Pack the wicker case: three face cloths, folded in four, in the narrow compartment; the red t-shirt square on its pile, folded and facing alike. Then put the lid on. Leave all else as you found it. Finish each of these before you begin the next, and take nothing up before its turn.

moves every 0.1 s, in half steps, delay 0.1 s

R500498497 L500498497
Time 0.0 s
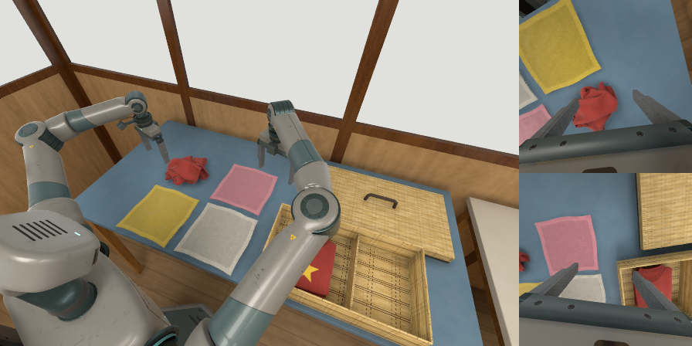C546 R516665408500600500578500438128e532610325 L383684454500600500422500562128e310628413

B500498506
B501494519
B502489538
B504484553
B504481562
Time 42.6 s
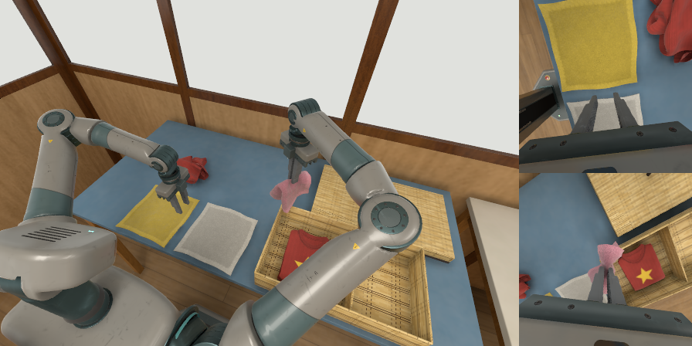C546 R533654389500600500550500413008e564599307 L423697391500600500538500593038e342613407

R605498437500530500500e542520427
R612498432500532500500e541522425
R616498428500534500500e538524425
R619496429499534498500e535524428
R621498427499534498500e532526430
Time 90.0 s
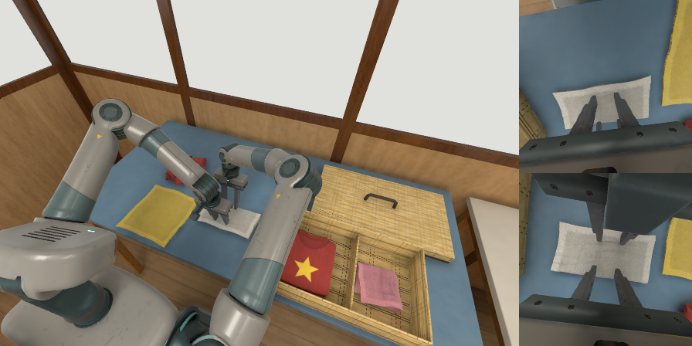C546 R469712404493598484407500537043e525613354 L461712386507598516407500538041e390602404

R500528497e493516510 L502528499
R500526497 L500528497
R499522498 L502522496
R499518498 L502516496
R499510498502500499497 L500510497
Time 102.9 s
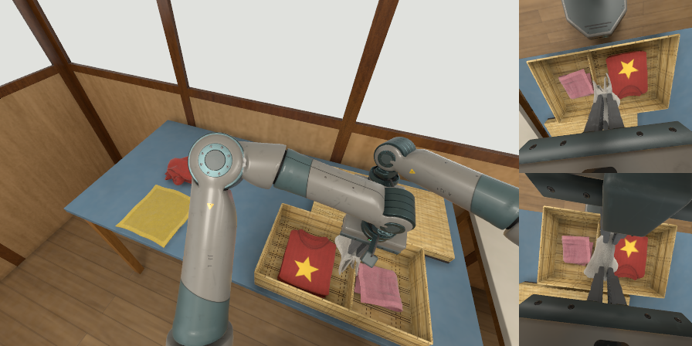C546 R575658345493599484407500538009e626588284 L568658327507598516407500538010e481577332

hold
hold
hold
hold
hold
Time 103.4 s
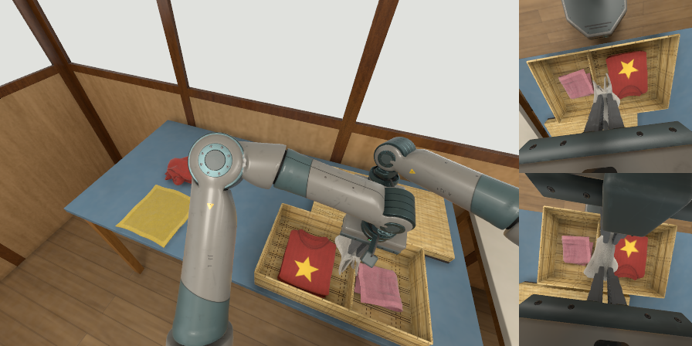C546 R575658345493599484407500538009e626588284 L568658327507598516407500538010e481577332

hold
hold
R493502500 L493502500
R487508503 L487506503501500502500
R475516507501500502500 L475516507
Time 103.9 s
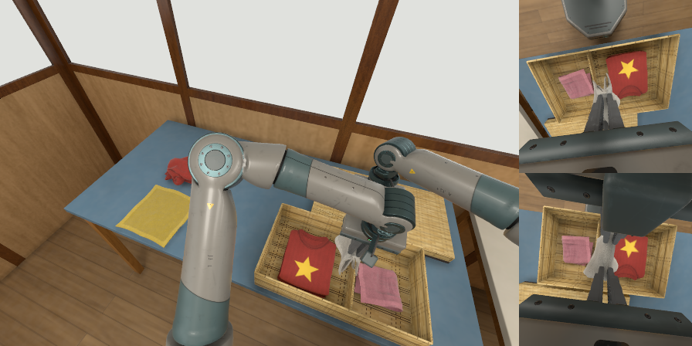C546 R575659345493599484407500538009e625588285 L567659327507598516407500538010e480578332

R466522511502500503500 L466522511501500504500
R461528515502500506500 L463528514501500504500
R460532513502500506500 L463532514502500506500
R466534511502502506500 L467534510502498506500
R476534508504502505500 L475538507503498508500
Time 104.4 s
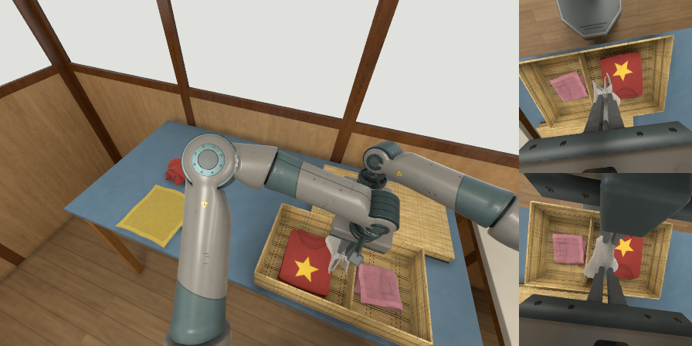C546 R567664348491598485407497538009e622592289 L560664330504598517407497538010e476580334

R485538504504500505500 L484538502
R494542499502500506500 L493542500502500506500
R499546498503500508500 L499544498502500506500e526512508
R502546499 L500546497502500506500
R500544497502500506500 L500542497504500505500
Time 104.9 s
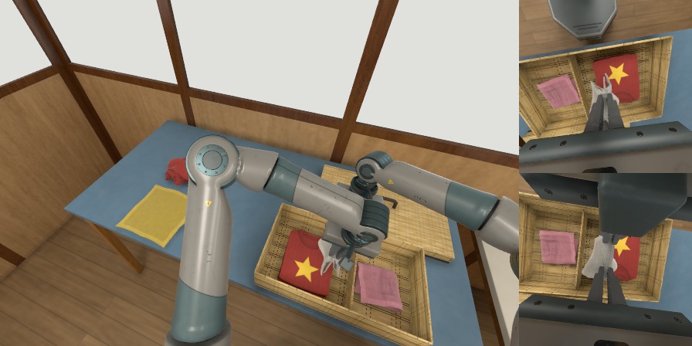C546 R565672349487598486408493538009e624595290 L558672331500598518407493537010e478582336

R500536497504502505500 L500538497504500505500
R506528495504502505500 L506530495502500506500
R515520491504502505500 L515522491502500506500
R532516486502500506500 L529514485
R544512481502500506500 L543512480504500505500
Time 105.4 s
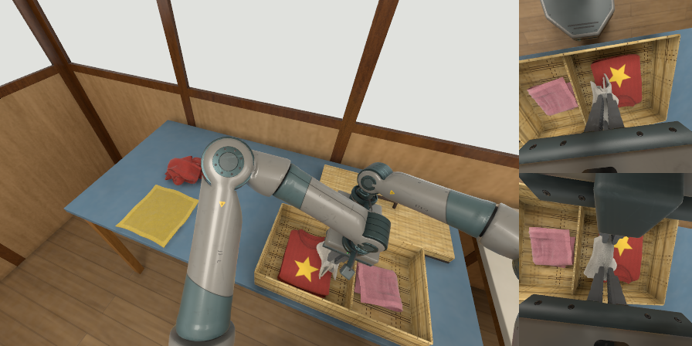C546 R566681349483598489409489539009e630600289 L559681331496598520408488537010e487584337

R555510476 L555510476
R559508475501500504500e552506470 L560510474502500503500
R560508474501500504500 L562510472502500503500
R558510473 L558512473e575508483
R556514475501500502500 L556514475501500502500e571512484
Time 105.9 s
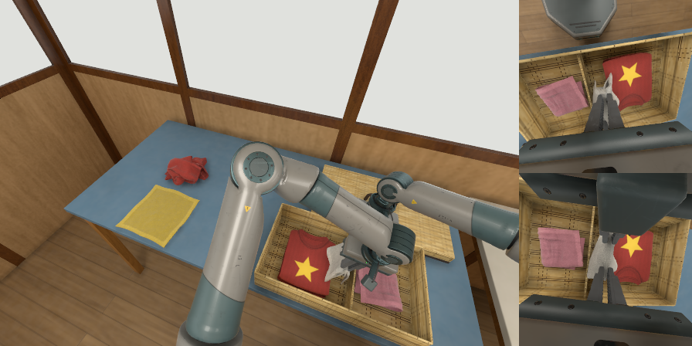C546 R578683344479597490409485539009e642601283 L571683326493597522408485536009e502585333

R555520476501500502500 L555518476e566516484
R553524477 L555524476501500502500e566522487
R555528476501500502500 L555528476e567524486
R553526477 L550528477e563526487
R547526479 L547526479500500500500e556524487
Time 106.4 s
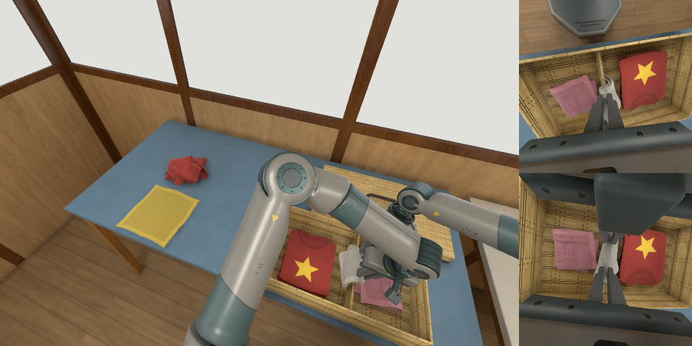C546 R590688339478597490409483538009e652604276 L583688321491597523408483536009e517589330

R536520485 L535520483
R524514489500500500500 L526514488
R512508493 L512508493500500500500
hold
hold
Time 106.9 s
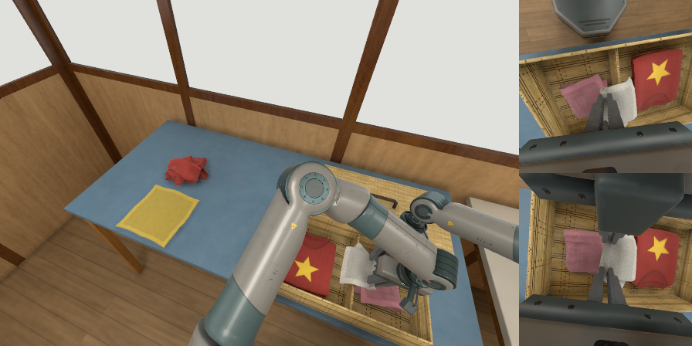C546 R597692336477597491409483538009e656606273 L590692318490597523408482536009e523591328

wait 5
L496498498
R497498500
hold
hold
R498498504 L498498504
R500498507 L500498507
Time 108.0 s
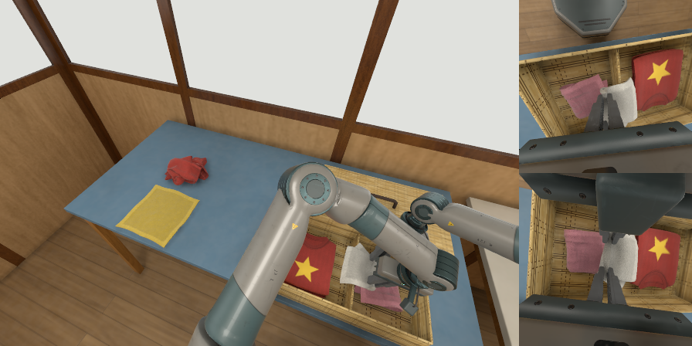C546 R597692336478597491409483538009e656606273 L590692319490597523408482536009e523591328

R504500515 L504500515
R506502521 L506502521
R508502527 L508504527
R510502530 L509504528
R509502528 L509502528
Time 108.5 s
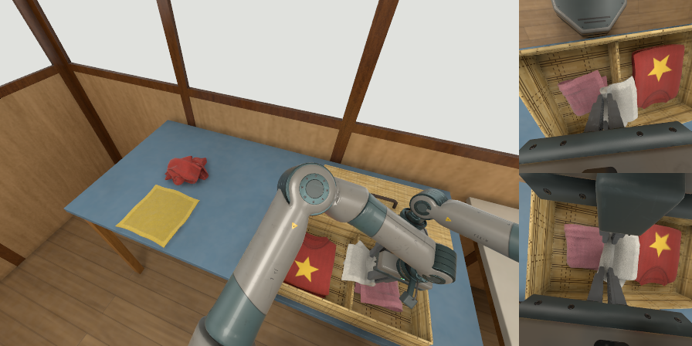C546 R599693341477597490409483538009e655608276 L591693323490597523408482536009e523594329

R508504527 L508502527
R506502521 L506500521
R505500516 L504500515
hold
R500498503 L500500503
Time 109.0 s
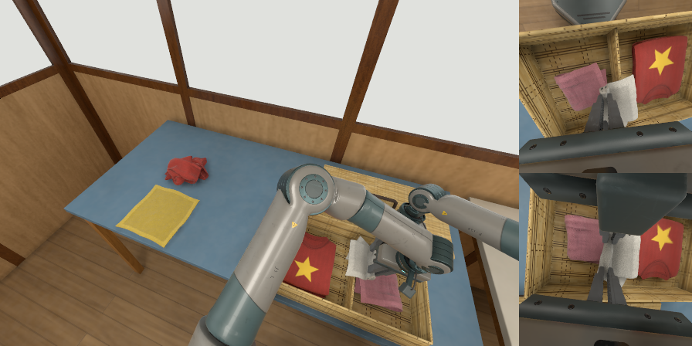C546 R600694346477597490409483538009e654610278 L593694328490597523408482536009e523596331

hold
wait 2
R495490496 L495490496
R492482496500500497500 L492480493499500498500
R487466493499500496500 L487464490499500496500
R481452489498500494500 L482452486498500494500e467474500
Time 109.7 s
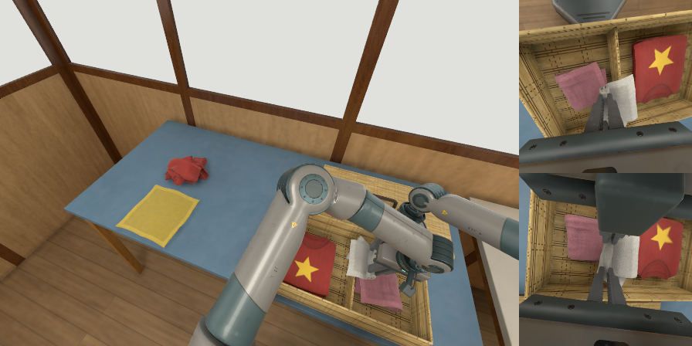C546 R600692345478597491409483538009e653608278 L593692327491597523408483536009e521594331

R476440485497500492500 L476440485497500492500e457466500
R472432484497500492500 L472434484495500494500e450464501
R471428485497500492500 L471430485494500492500
R469430486497498492500 L467430487497500492500
R467436490497498492500 L467436490497500492500
